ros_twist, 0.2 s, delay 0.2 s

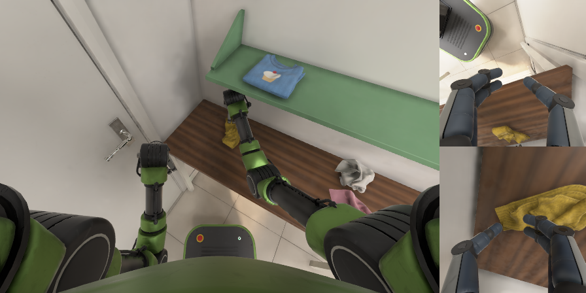R 704 -65 858, 9 -1 -100, -99 12 -9, 34, tips 0 -26 145, 12 25 147, -12 25 147. L 412 226 877, 7 -4 -100, 83 55 4, 34, tips 0 26 145, 12 -25 146, -12 -25 146. Base. Camera 102 1 1531, 52 0 -85, 0 -100 0

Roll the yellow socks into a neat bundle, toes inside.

right_twist: {linear: {x: 0.005, y: -0.011, z: -0.039}, angular: {x: 0.04, y: 0.23, z: 0.12}}
right_gripper: {position: 0.033}
right_thumb: {thumb_x: 0.000, thumb_y: 0.000, thumb_z: 0.000}
right_index: {index_x: 0.000, index_y: 0.000, index_z: 0.000}
right_middle: {middle_x: 0.000, middle_y: 0.000, middle_z: 0.000}
left_twist: {linear: {x: 0.000, y: 0.000, z: 0.000}, angular: {x: 0.00, y: 0.00, z: 0.00}}
left_gripper: {position: 0.034}
left_thumb: {thumb_x: 0.000, thumb_y: 0.000, thumb_z: 0.000}
left_index: {index_x: 0.000, index_y: 0.000, index_z: 0.000}
left_middle: {middle_x: 0.000, middle_y: 0.000, middle_z: 0.000}
cmd_vel: {linear: {x: 0.000, y: 0.000}, angular: {z: 0.00}}
